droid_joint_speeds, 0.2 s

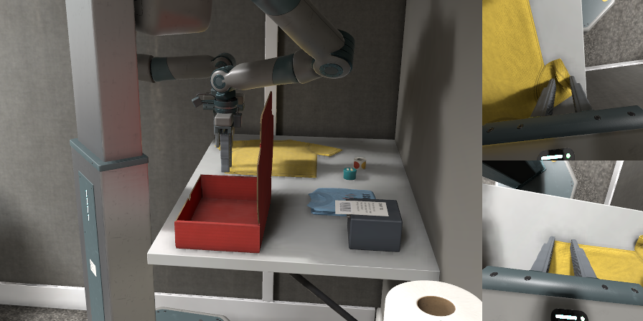R joints 54 0 -120 106 46 -77 -21, 260 74 14, -1 0 -100, 61 79 -1, 36. L joints -1 35 -32 117 28 -95 -87, 359 263 15, 0 0 -100, -79 61 0, 31. Torso joints 901. Base. Camera -585 -1430 634, 48 81 -33, 86 -51 0

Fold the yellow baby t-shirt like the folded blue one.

[0.00, 0.00, 0.01, 0.00, -0.03, 0.02, 0.00, 0.79, 0.03, -0.01, -0.01, -0.03, 0.01, -0.01, -0.01, 0.82, -0.001, 0.000, 0.000, 0.00]
